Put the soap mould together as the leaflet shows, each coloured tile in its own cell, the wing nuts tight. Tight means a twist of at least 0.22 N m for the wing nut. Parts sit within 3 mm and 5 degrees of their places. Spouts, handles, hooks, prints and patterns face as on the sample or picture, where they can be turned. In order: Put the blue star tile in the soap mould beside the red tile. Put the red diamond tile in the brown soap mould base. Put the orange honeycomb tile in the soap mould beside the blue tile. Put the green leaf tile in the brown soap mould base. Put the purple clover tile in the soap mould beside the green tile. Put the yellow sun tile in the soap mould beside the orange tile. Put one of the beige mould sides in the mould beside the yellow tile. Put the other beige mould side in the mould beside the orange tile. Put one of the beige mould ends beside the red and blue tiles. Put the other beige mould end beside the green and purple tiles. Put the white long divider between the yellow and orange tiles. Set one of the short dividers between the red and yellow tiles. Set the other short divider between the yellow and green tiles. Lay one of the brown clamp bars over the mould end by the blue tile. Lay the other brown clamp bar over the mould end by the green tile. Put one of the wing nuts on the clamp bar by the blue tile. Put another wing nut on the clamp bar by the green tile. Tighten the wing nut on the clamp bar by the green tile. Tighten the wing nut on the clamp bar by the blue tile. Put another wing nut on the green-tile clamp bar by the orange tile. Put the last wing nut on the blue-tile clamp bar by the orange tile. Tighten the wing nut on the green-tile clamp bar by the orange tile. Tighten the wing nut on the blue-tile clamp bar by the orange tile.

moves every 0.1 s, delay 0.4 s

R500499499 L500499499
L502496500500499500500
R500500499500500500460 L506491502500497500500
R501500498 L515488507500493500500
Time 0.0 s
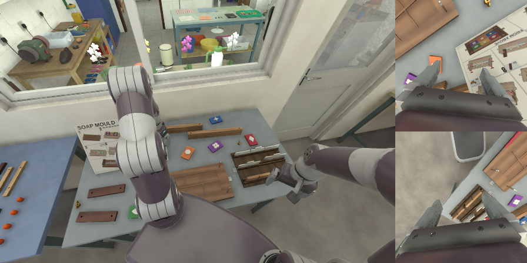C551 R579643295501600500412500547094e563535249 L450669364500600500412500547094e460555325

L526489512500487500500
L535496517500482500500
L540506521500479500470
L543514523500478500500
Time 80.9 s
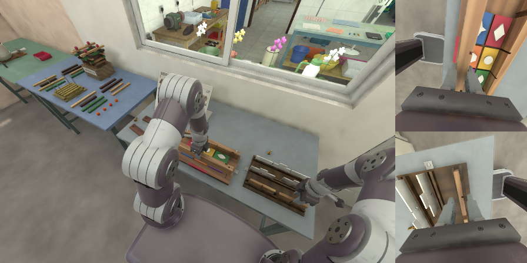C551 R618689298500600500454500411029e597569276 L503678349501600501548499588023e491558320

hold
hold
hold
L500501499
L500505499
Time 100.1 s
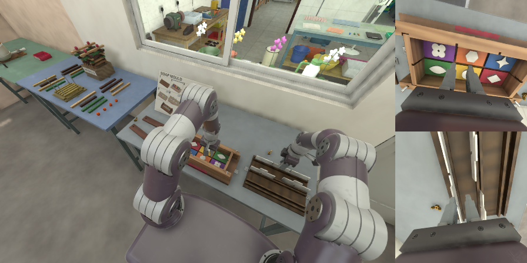C551 R615688340500600501454501411022e590582295 L516690359500600500412500547026e501571330

L500499500
hold
hold
hold
hold
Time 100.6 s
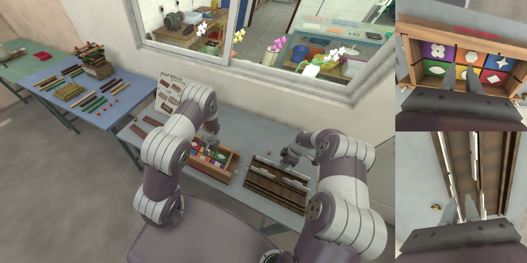C551 R614688340500600501454501411022e590582295 L516690359500600500412500547026e501571330

hold
R505499502
R509499504
R512500505500501500500
R511500505
R507499503
R502499500
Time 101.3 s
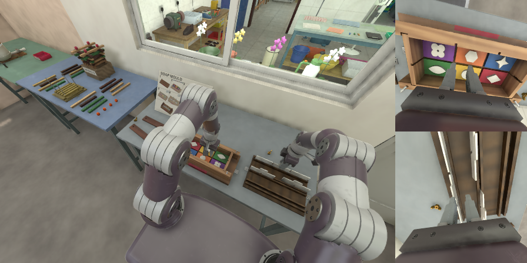C551 R616688341500600501453501411022e591583296 L516690359500600500412500547026e501571330

hold
hold
L499499499
hold
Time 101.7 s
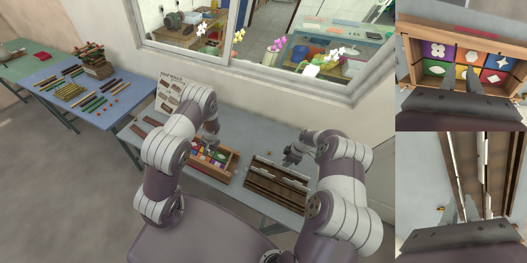C551 R619688343500600500453500412022e592586296 L516690359500600500412500547026e500571330

hold
R500502499
R500505500
R500509500
R499511499
R499512498
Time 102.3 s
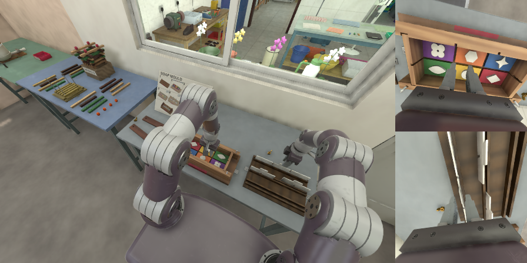C551 R619688343500600501453501412022e592586296 L516690359500600500412500547026e500571330

R499510499
R499508499
R500504499
R500501499
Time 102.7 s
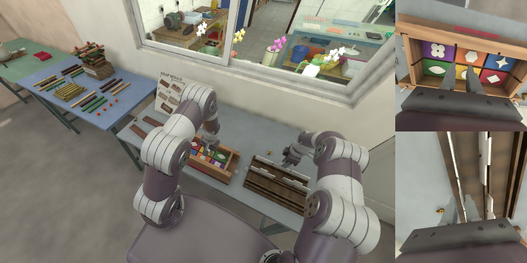C551 R619693343500600500453500412022e593589297 L516690359500600500412500547026e500571330

hold
R499499499500500500478
hold
hold
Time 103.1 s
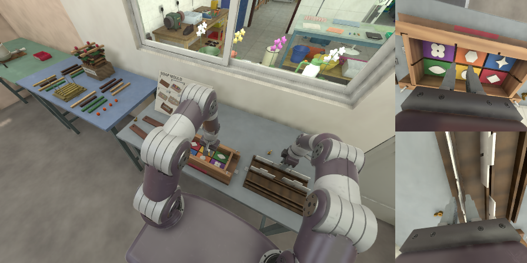C551 R620696343500600500453501412022e593591298 L516690359500600500412500547026e500571330

hold
hold
hold
R499493499 L507498497500496500500
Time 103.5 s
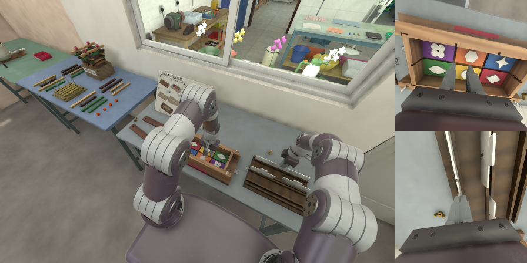C551 R619696343500600500453501412003e593591298 L516690359500600500412500547026e500571330

R499485498 L516497494500490500500
R499472495 L529495490500482500500
R497462490 L539494486500476500500
R494457481 L547493483500472500500
R491460470 L550493482500470500496
R487472459 L552492483500469499500
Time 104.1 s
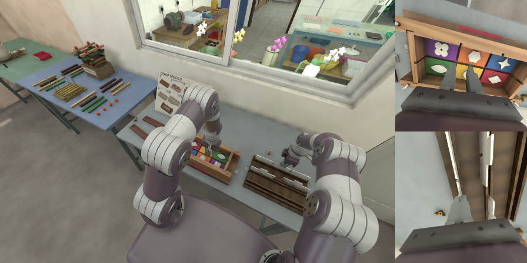C551 R619692342501600501453501412003e592586296 L520689358500600500408500538026e504570328

R485486451 L552493483500469499500
R484500447 L551493483500469499500
R483508447 L551493483501469499500
R483514446 L552493483501469499500
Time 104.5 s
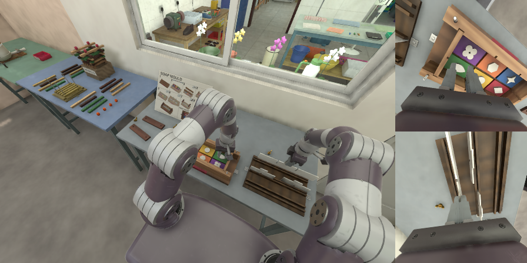C551 R617676334501600501453502412003e589569287 L540687352499600500400499499022e515572322

R484518448 L551494483500469499500
R485522453 L551496484500469499500
R486523459499499500500 L550499484500470499500
R490520470 L543506486500474499500
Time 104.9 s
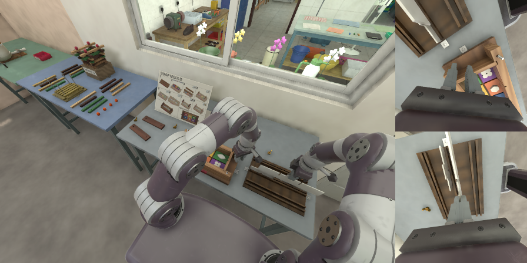C551 R610677313501600501453501412003e587562278 L561684345499600501410500456022e526575316

R493515482499500500500 L535511488500478499500
R496508492 L522512493500486499500
L510509497500493498500
R498499499 L502505499
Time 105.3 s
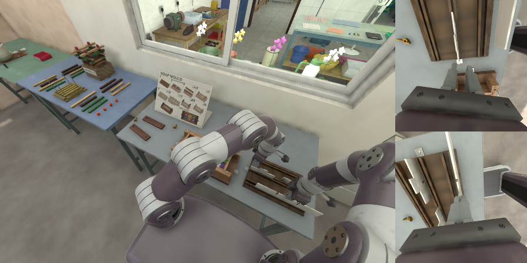C551 R605686295500600501454501411003e589564275 L582683339499600501437500422022e536584312

hold
L499500499500500500500
hold
L499499500
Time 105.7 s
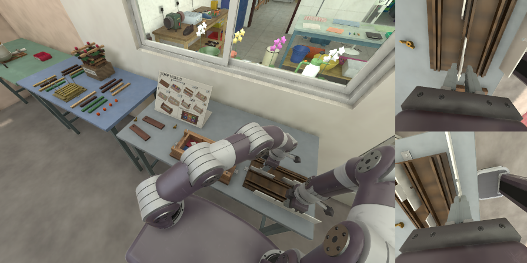C551 R604690292500600500453500412003e589565275 L590688336500600500452500412022e539590311

hold
hold
hold
hold
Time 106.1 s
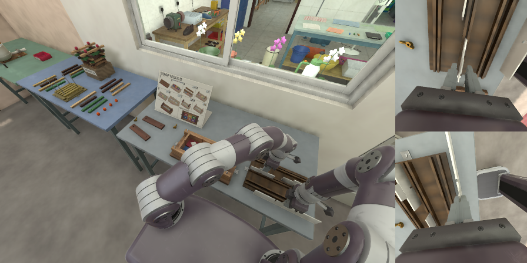C551 R604690292500600500453500412003e590565275 L591688336500600500452500412022e539591311

R498499500 L498499500
hold
hold
hold
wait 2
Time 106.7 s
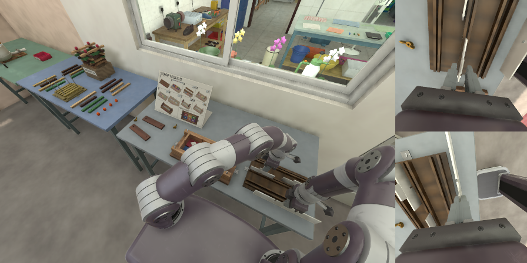C551 R604690292500600500453500412003e590565275 L590688337500600500452500412022e539591311

hold
L497502499
L497505498
L496508498
L497510498500499499500
L497511499
L498510500
L499507500
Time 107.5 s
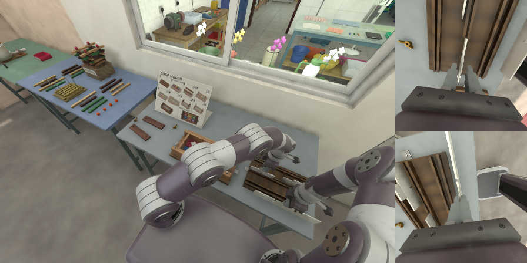C551 R604690292500600500453500412003e590565275 L590689336500600500452500412022e539592311

L499504500
L499501499
hold
L499499499
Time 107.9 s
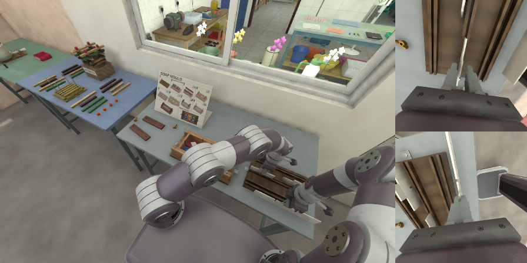C551 R604690292500600500453500412003e590565275 L589694336501600500453501412022e540594311

L499499500500500500478
hold
hold
hold
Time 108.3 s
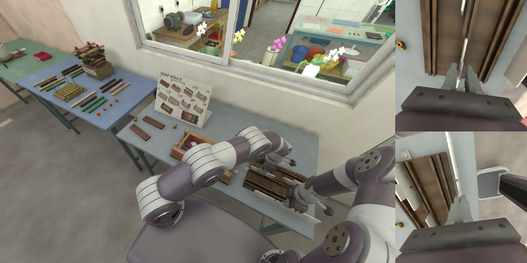C551 R604690292500600500453500412003e590565275 L589695336501600500453501412022e540595311

hold
hold
L498493500
R498498500 L498486500500501500500
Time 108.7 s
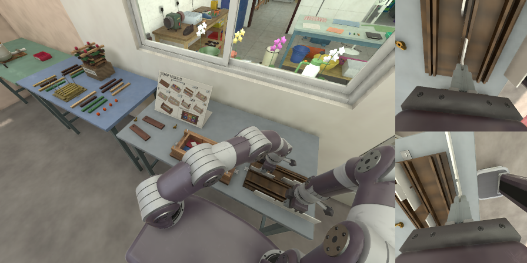C551 R604690292500600500453500412003e590565275 L589695336501600500453501412003e540595311

R495495504 L495474503500503500500
R491490508 L490464507500506500500
R484483516 L483460515500512500500
R478478523 L475462522500518501500
R474475527 L468470528500523501500
R472473529 L464477533500527500500
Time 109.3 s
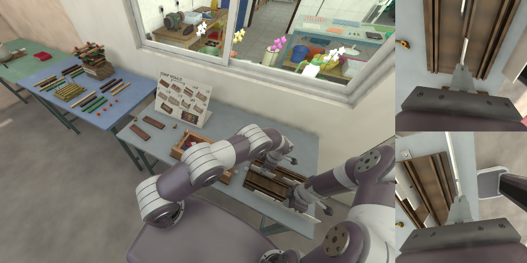C551 R603689293500600500453500412003e588564276 L588688337501600500450501413003e537587311

R472472529 L462484535500529501500
R473472530 L461488536500530501500
R474474528 L460491536500531501500
R476476526 L460492536500531500500
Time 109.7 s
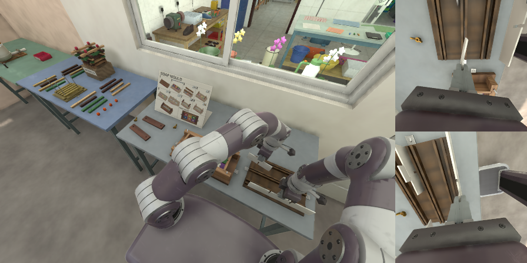C551 R594680302501600500453500412003e578558277 L578674347501600500429501430003e529576316

R481481520 L460493537500531500500
R487487513 L461493537501530500500
R493493506 L461493537501531501500
L461493536501530501500
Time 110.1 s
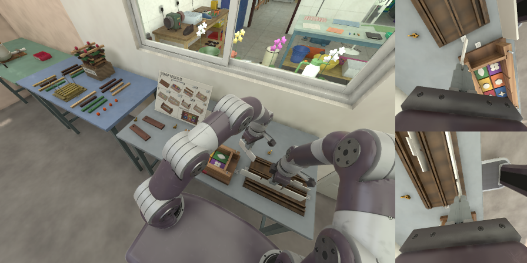C551 R584669314501600500453500412003e570553277 L563669361501600500406501467003e520572323

L463493534500529500500
L465493532500527500500
L473495525501522500500
L482497516501514501500
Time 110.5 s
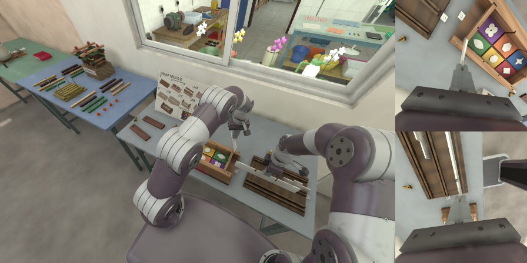C551 R579664319500600500453500412003e568552277 L545667378500600500401500515003e511571331

L492497507501507501500
hold
hold
hold
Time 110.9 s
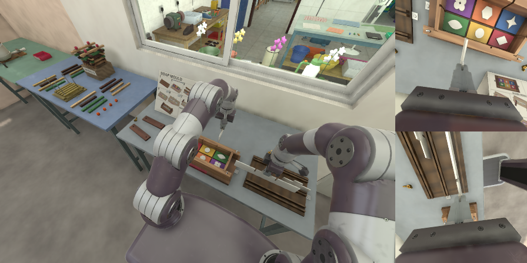C551 R579665319500600500453500412003e568552276 L534665388501600500410501543003e505573336

hold
hold
R500499499 L500500498
R501499499 L501500498
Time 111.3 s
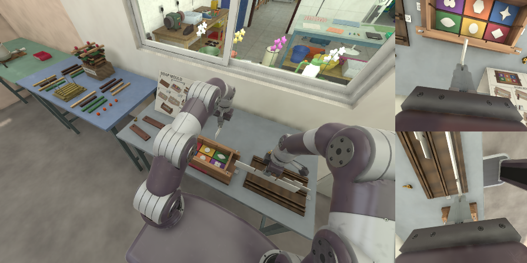C551 R579665319500600500453500412003e568552277 L532664390500600501412500547003e504573336

hold
hold
hold
B500501500
B501508500
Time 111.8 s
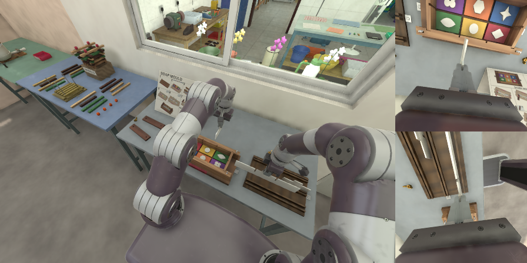C551 R580664319500600500453500412003e568552277 L533665390500600500412500547003e505573336

B504521500
B506537500
L495501503499500499500 B508549500
R494499503 B509557499
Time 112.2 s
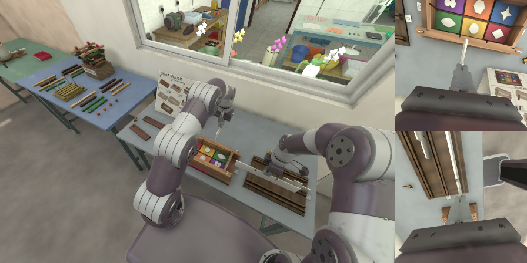C551 R579665319500600500453500412003e567552277 L532665390500600501412499547003e504573337

L496499501 B510559499
B509558500
B508551500
B506540500
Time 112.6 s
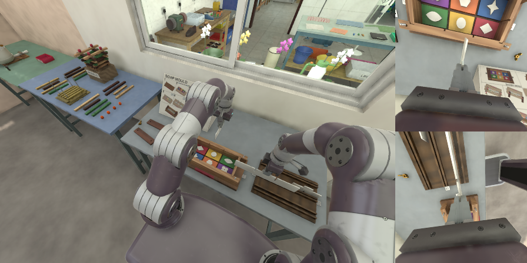C551 R579665320500600500453500412003e567552277 L532665390500600500412500547003e504573337

B505526500
hold
hold
hold
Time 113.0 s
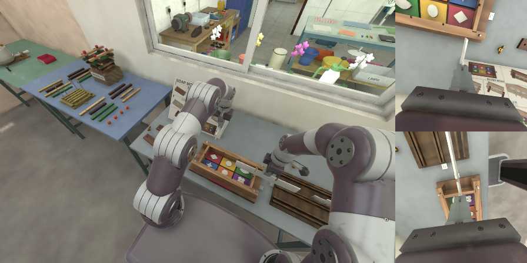C552 R580664319500600500453500412003e569552276 L533665389500600500412501547003e506573335

hold
hold
hold
hold
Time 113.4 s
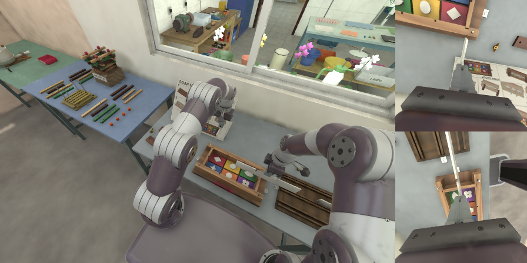C551 R580665319500600500453500412003e568552277 L533665389500600500412500547003e504573336

hold
hold
R495500502 L501496498
R487501507 L500494499
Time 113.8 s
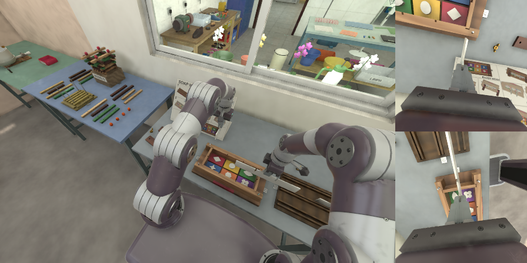C551 R580665319500600500453500412003e568552276 L533665390500600500412500547003e505573336

R476502514 L499492500
R467503519 L499493500
R461504522 L500495499
R459505523
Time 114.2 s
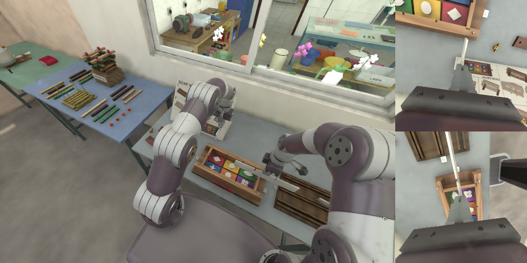C551 R577665321500600500453500412003e566553278 L533664390500600500412500547003e504573336

R459508523501500501500
R461511523
R467516519
R475518514
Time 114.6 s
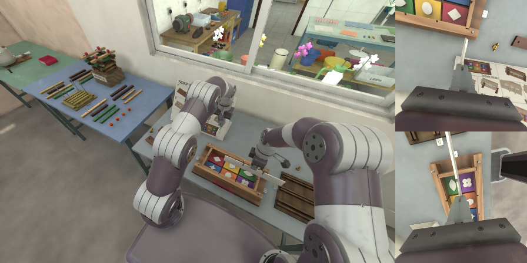C551 R563667329501600500453500412003e559556284 L533662390500600500412500547003e504572336

R486516508
R494510503
R499505500
hold
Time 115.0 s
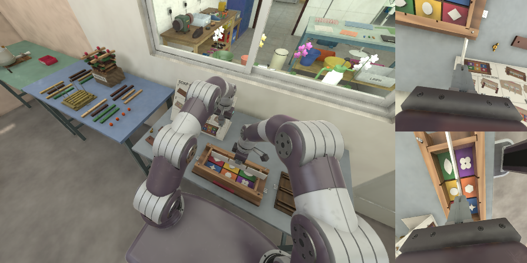C551 R549673338500600500453500412003e552564291 L533662390500600500412500547003e505572335

hold
hold
hold
hold
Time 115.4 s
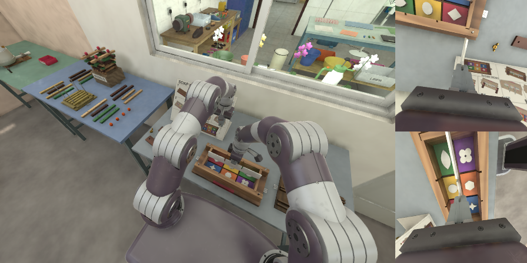C551 R547677339500600501453500412003e551566292 L533662390500600500412500547003e504572336

hold
R499500499
R499501499
R499503499
R499504499
R500505499
R500504499
R500503499
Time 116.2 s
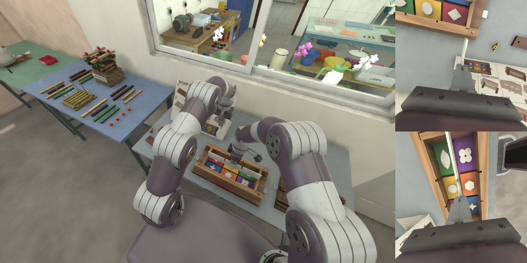C551 R547677339500600500453500412003e551567293 L533662390500600500412500547003e504572336

R500502499
hold
hold
hold
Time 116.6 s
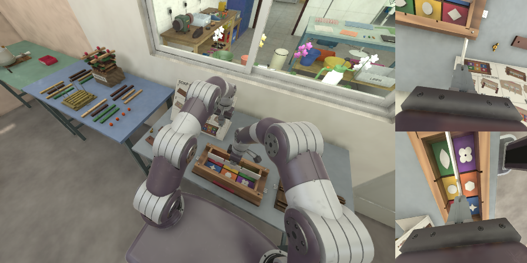C551 R547679339500600500453500412003e551568294 L533662390500600500412500547003e504572336

R500502499
R500505499
R500510499
R500514499
R500518498
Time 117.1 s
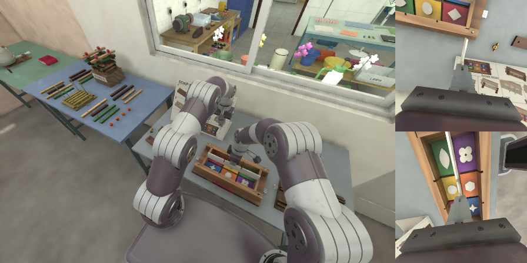C551 R547680339500600500453500412003e551569294 L533662390500600500412500547003e504572336

R500517499
R501515499
R501512499
R500508498
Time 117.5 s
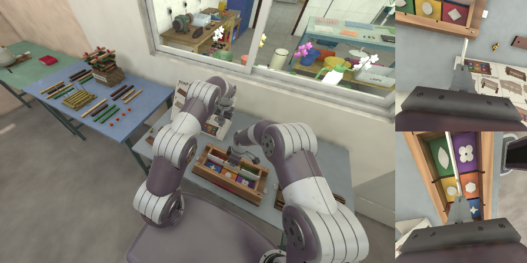C551 R547685339500600500453500412003e550573296 L533662390500600500412500547003e504572336

R500503499
hold
hold
R500499498
